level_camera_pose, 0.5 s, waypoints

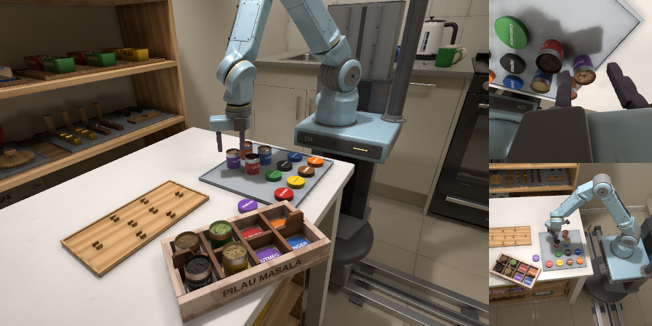R -23 311 709, 0 100 0, -100 0 -9, 50. Base. Camera 400, -2 46 89, 100 3 0
R494578427500600500400500491050 B500500500

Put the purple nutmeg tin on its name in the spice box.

R495579436500600500400500491050
